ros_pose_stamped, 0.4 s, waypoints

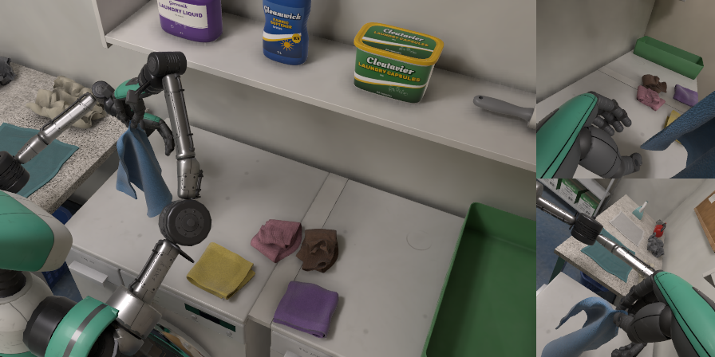R 529 -5 1218, 0 4 -100, 1 100 4, 0, tips 20 44 123, 22 59 127, 4 47 123, -13 47 122, -28 49 109. L 614 17 1037, -56 -54 -63, -69 72 -1, 39, tips 15 -20 124, 21 -74 125, 4 -74 125, -12 -75 122, -27 -77 109. Base. Camera -224 -719 2066, 62 30 -72, 44 -90 0
right_pose: {position: {x: 0.5292, y: -0.0048, z: 1.2182}, orientation: {x: -0.005, y: -1.000, z: -0.021, w: 0.001}}
right_gripper: {position: 0.0000}
right_thumb: {thumb_x: 0.0204, thumb_y: 0.0442, thumb_z: 0.1229}
right_index: {index_x: 0.0217, index_y: 0.0588, index_z: 0.1268}
right_middle: {middle_x: 0.0043, middle_y: 0.0467, middle_z: 0.1228}
right_ring: {ring_x: -0.0126, ring_y: 0.0474, ring_z: 0.1215}
right_little: {little_x: -0.0280, little_y: 0.0494, little_z: 0.1091}
left_pose: {position: {x: 0.6138, y: 0.0165, z: 1.0374}, orientation: {x: 0.334, y: -0.839, z: 0.166, w: 0.397}}
left_gripper: {position: 0.0391}
left_thumb: {thumb_x: 0.0151, thumb_y: -0.0197, thumb_z: 0.1243}
left_index: {index_x: 0.0211, index_y: -0.0738, index_z: 0.1250}
left_middle: {middle_x: 0.0040, middle_y: -0.0738, middle_z: 0.1250}
left_ring: {ring_x: -0.0125, ring_y: -0.0747, ring_z: 0.1219}
left_little: {little_x: -0.0272, little_y: -0.0766, little_z: 0.1094}
base: {forward: 0.0000, left: 0.0000, turn_left: 0.000}

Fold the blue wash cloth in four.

right_pose: {position: {x: 0.5290, y: -0.0048, z: 1.2183}, orientation: {x: -0.005, y: -1.000, z: -0.021, w: 0.001}}
right_thumb: {thumb_x: 0.0206, thumb_y: 0.0757, thumb_z: 0.1046}
right_index: {index_x: 0.0193, index_y: 0.0332, index_z: 0.1153}
right_middle: {middle_x: 0.0047, middle_y: 0.0432, middle_z: 0.1202}
right_ring: {ring_x: -0.0126, ring_y: 0.0473, ring_z: 0.1215}
right_little: {little_x: -0.0280, little_y: 0.0493, little_z: 0.1091}
left_pose: {position: {x: 0.5964, y: 0.0029, z: 1.0304}, orientation: {x: 0.334, y: -0.839, z: 0.166, w: 0.397}}
left_gripper: {position: 0.0395}
left_thumb: {thumb_x: 0.0152, thumb_y: -0.0194, thumb_z: 0.1244}
left_index: {index_x: 0.0211, index_y: -0.0740, index_z: 0.1251}
left_middle: {middle_x: 0.0040, middle_y: -0.0743, middle_z: 0.1250}
left_ring: {ring_x: -0.0125, ring_y: -0.0746, ring_z: 0.1218}
left_little: {little_x: -0.0272, little_y: -0.0763, little_z: 0.1094}
base: {forward: 0.0000, left: -0.0002, turn_left: 0.000}
